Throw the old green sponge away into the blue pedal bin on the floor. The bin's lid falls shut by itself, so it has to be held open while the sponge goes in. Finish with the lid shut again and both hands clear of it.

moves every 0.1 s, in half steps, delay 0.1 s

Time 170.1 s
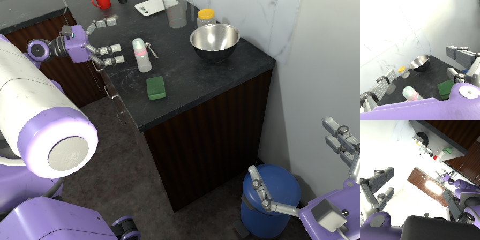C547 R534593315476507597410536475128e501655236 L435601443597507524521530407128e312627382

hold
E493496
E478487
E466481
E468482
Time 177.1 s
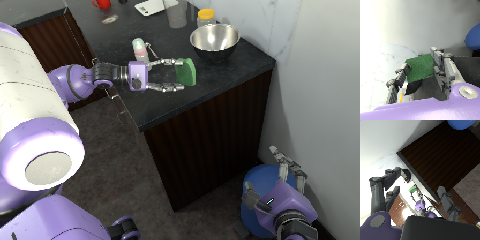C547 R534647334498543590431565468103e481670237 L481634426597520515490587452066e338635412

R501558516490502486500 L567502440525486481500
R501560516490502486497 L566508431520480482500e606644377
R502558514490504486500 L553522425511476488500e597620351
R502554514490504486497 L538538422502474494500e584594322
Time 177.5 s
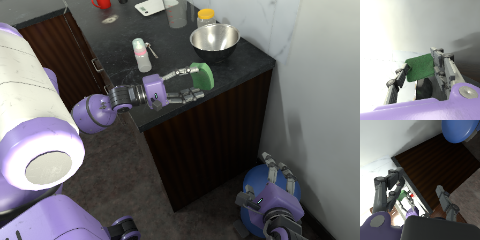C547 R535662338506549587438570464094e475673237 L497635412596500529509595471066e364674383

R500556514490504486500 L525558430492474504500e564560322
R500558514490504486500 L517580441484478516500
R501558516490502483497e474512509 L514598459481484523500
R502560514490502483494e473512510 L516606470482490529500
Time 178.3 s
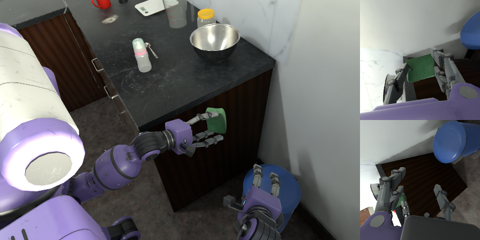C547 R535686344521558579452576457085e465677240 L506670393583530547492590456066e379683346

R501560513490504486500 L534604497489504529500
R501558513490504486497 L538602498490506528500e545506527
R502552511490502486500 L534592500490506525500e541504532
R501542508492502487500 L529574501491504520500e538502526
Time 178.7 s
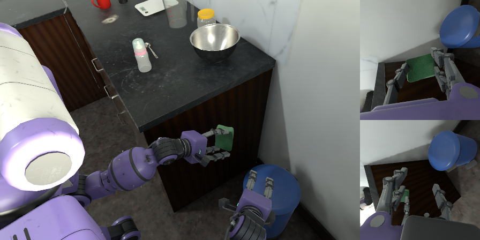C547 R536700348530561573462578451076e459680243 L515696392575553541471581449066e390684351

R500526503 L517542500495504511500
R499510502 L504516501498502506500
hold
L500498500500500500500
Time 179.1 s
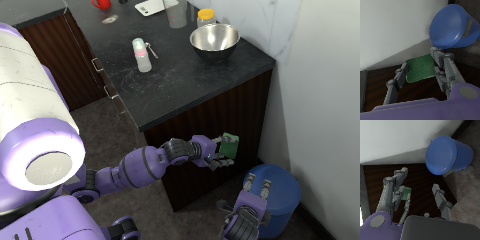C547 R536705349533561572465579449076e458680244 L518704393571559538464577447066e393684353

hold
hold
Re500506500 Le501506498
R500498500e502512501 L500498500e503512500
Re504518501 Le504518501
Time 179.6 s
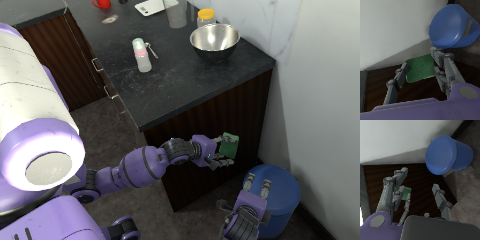C547 R536705349533561571465578449076e458681244 L518704393571560537464577447066e394686353

Re507520500 L500498500e506522502
Re507524500 Le506526502
R502498501e509528501 Le509530504
Re510532502 Le511534505
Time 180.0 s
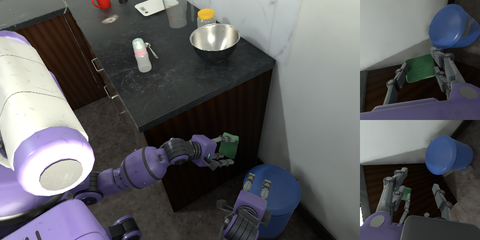C547 R536705349533561571464578449076e459685244 L518703392571560537464577447066e394689353

R500498500e512536501 Le512536504
Re513538502 L500498500e515540503
Re517540504 Le517542504
Re519540504 Le519542504
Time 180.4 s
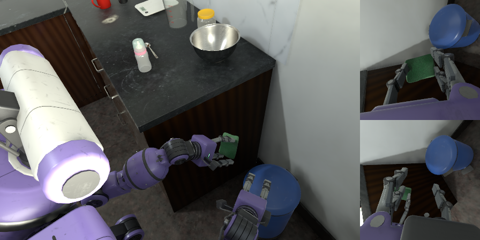C547 R536705348533561571464578449076e461692245 L518703393571560537463577447066e397697354

Re519540504 Le519542504
Re521540505 Le522542503
Re523540506 Le524542504
Re523540506 Le525542506
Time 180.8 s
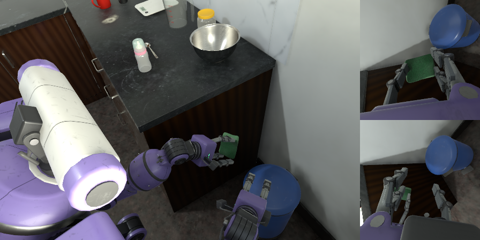C547 R536705349534561571465578449076e466701246 L518703392571560537464577447066e401706355

Re524540507 Le528542505
Re526542508 Le528544505
R502502501e526542511 Le531544507
Re525538510 Le530540506
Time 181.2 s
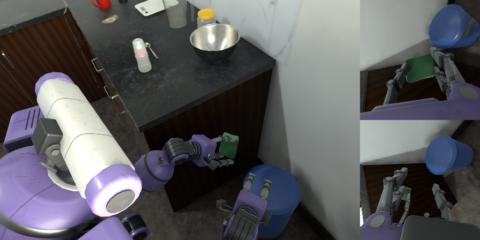C547 R536705348534561571465579449076e471710247 L518703392571560537464577447066e407716356

Re521530508 L500502500e525532506
Re517522507 Le519524504
R500502500e514518505 Le515518503
Re508512503 L502502501
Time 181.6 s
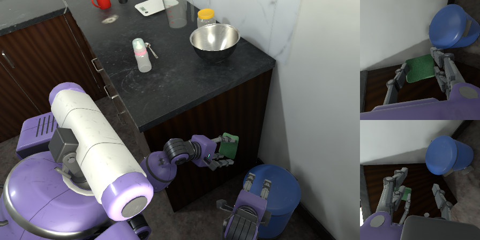C547 R536705349533561572465579449076e476717249 L518703392571560537464577447066e412723358

hold
hold
hold
hold
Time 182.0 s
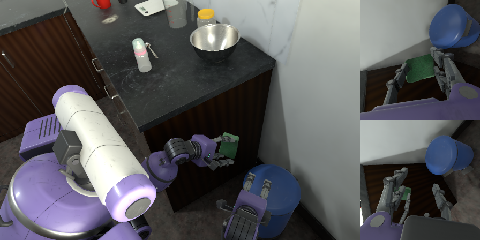C547 R536705349533561572465579449076e477718250 L518703393571559538464577447066e414724358

R499528504
R496556509501500498500
R495580514504502498500e444516490
R494590515506502499500e437516495
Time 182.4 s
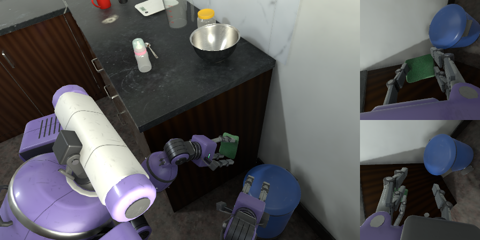C547 R536713350534561572465579450076e473719249 L518704393571560538464577447066e414724358

R495596518504502501500e442510496
R495596518504502501500e448506498
R494598515503502500500e456506501
R494600515504502498500e462506502
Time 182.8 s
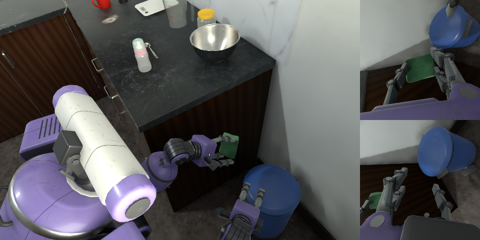C547 R535733354535559573464580453076e461722248 L518703393571559538464577447066e414725358

R495598518504502498500e471504504
R493598517504502501500e478504507
R494596515504502501500e486504510
R494592515503502500500e492502511
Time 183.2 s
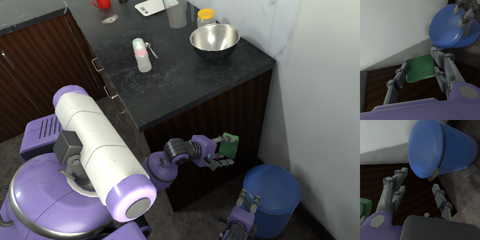C547 R533757358536556575464582456076e454723249 L518704393571560538464577447066e414725358

R495572514503500500500e499502512
R499548509503500500500e503502507
R498524503e500502503
Re499500502
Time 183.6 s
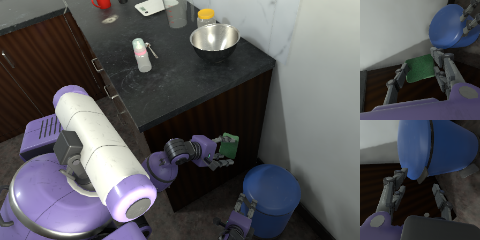C547 R533769360536554576464583458076e455723251 L518704393571560538464577447066e414725358

R500500500
hold
hold
hold
R511506512
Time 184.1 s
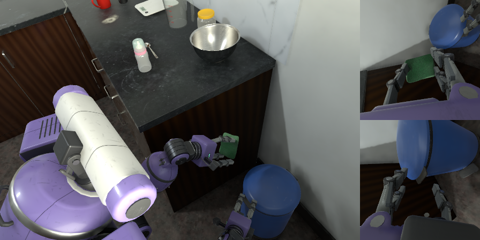C547 R533769360536554576464583457076e455723251 L518704393571559538464577447066e414725358

R520512527 L503502500497500500500
R527516538500498500500 L510506500494502501500
R530512541 L513506499493502500500
R524494529 L513506499493502500500
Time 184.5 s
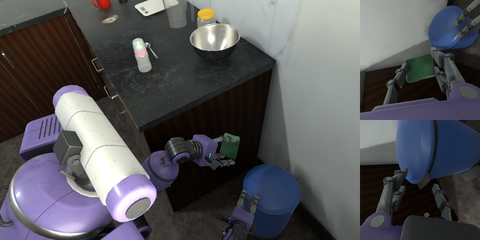C547 R537771366536554576464583457076e459724256 L519704392571561535463575445066e415725358

R513470516 L513506499493502503500
R510446507498500503500 L513508499493502503500
R513430509495500507500 L513508499492502501500
R526416516494500508500 L513506499493502500500
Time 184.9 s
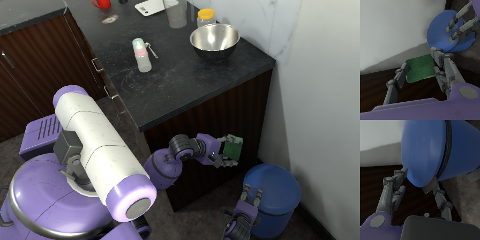C547 R540764370535556575463582456076e463724260 L522706392571563531461572442066e418724358

R538410522496500509500 L513506499493502500500
R546402525495500511500e566488542 L513508499492504501500
R548400529494500513500e575482550 L513508499492504501500
R551402531494500513500e586474555 L513508499493502500500
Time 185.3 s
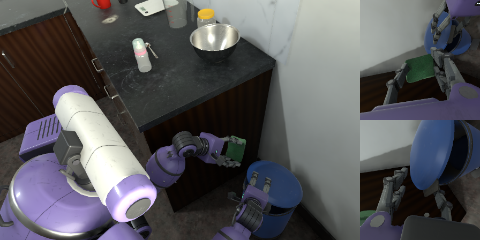C547 R548744374530562573456576453076e472722266 L525707392571566525460568439066e421724359

R559408534494498513500e592466560 L514508498493502500500
R567414537492498511500e594456564 L514508500493502503500
R572420541492500511500e595446567 L512506501493502503500
R578430542494500513500e591438569 L513506499493502500500
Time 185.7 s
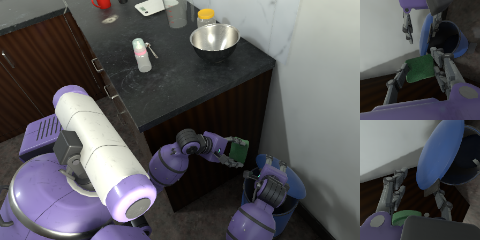C547 R561725381523569569449569448076e492715279 L528709392571567521458564436066e424723359

R577440544495500511500e582432567 L511506498493502500500
R564454535495500507500e561442553 L509506501494502501500
R543470523497500505500 L504504501
R519486511
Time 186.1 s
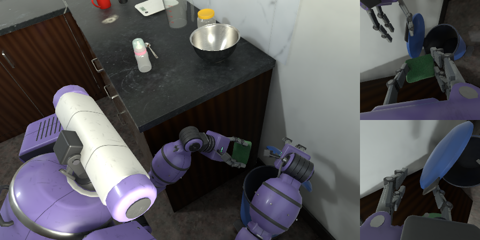C547 R576713390516574566444562445076e511699294 L530710392571569517457561433066e426723360

R505494503500502500500 L501500498
hold
hold
L522512493497500500500
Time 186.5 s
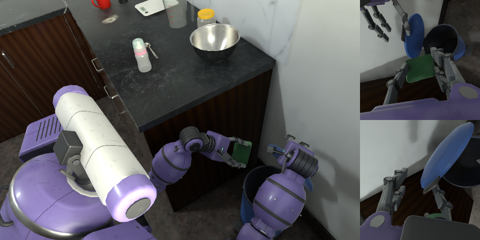C547 R577712390517574565443562445076e511699295 L530710392571568517457561433066e426723360

L544528487
L560544481497502500500
L567556478497502500500e522494493
L567562478496502499500e521494495
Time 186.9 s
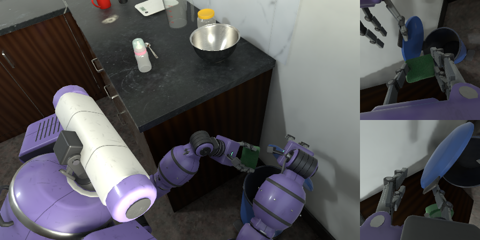C547 R577712390517574565444562445076e511699295 L542719388571569514456559432066e431721358

L564568479496502499500e520492492
L558572480496500499500e517492493
L554576482497500500500
L548582485497502500500
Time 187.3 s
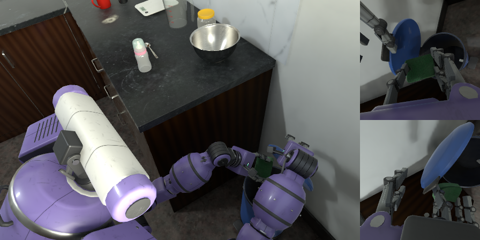C547 R577712390517574565444562445076e511699295 L554733384570570512455557431066e434720357

L542584485496502499500
L538586488496502499500
L532588489496502499500e516494509
L527590492497500500500e516494512
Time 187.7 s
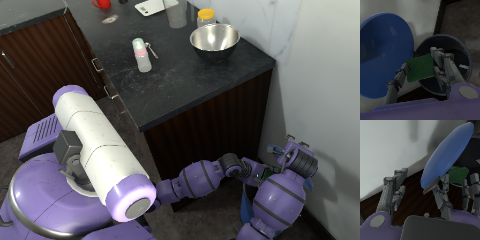C547 R577712390517574565443562445076e511699295 L564754381570571508454554430066e439718357

L522586493497500500500
L515570493497502500500
L508546499497502500540
L503522500497500500540
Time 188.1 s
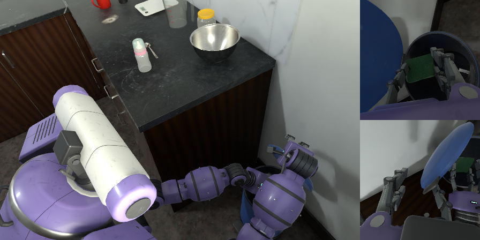C547 R577712390517574565443562445076e511699295 L568768380570571507453553429066e442717358

L500508500500500500540
L500502500500500500540
L499500502500500500540
L499500502500500500536
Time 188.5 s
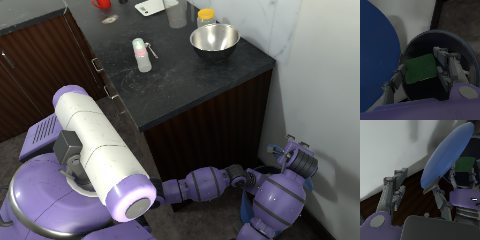C547 R577712390517574565443562445076e511699295 L568770380570571506453552429088e443717358

L500500500
hold
hold
hold
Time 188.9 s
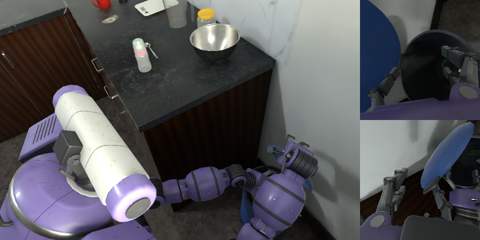C547 R577712390517574566443562445076e511699295 L568769380570571506453552429116e443717358

hold
hold
L488474504
L475444507503498500500
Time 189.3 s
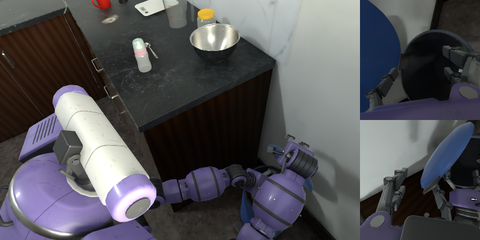C547 R577713390517574565443562445076e511699295 L567767380570571506453552429116e442717358

R500500500 L466420510506498499500
R497502498 L462408512506498499500e469514495
R478516487502500497500 L461402514506498499500e473510500
R454530475505500493500 L458402515e480508501
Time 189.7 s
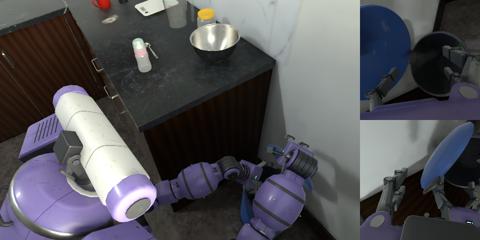C547 R576713390517573566444562445076e511699294 L560751382570570510455555430116e436719356

R435546464505498489500 L456402513506498499500e484506501
R427560458506498487500 L452406515
R427572458508500489500e409562431 L446410518506498499500
R432578462508500489500e404554438 L437416524506498499500
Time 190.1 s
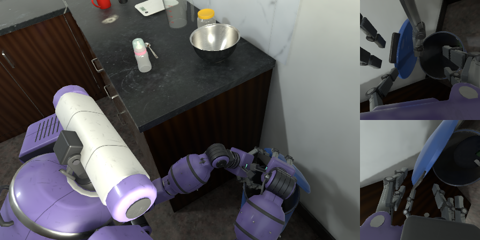C547 R562722382522569569448568449076e498711283 L550732385571570514455559433116e432721356

R436612460509496477500e388556423 L434396527494498501500
R500500500500500500500 L500500500500500500500
hold
hold
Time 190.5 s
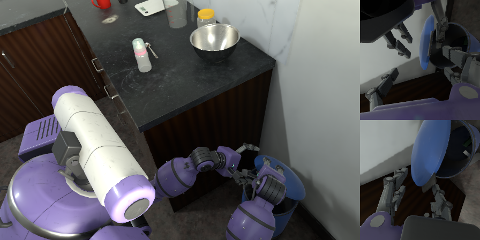C547 R558724380518574565440561448076e492715280 L543728386576561522459571443116e421724355

hold
R502494501
L498502499498500503500
L487500498502504504500
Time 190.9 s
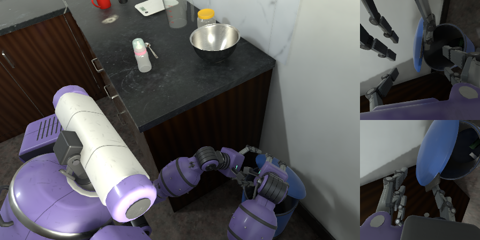C547 R557725380520571567443565449076e493714280 L544729387573565520457567439116e424723355

L472494498507506505500
L459490496513508506500
L450482494519510508500e466506517
L447478495520510509500
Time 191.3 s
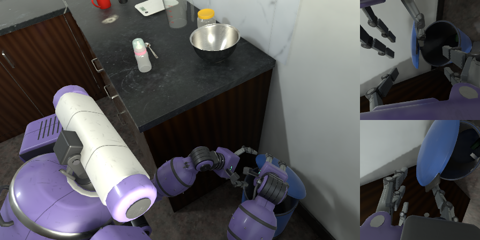C547 R557724380521571567444565449076e493714280 L535726386571567522451570448116e418724357

L451476497520508509500
R503502502502498497500 L453474497522506511500
R506504502503498492500 L456474501523504509500
R506504502504498491500 L458476505523502509500
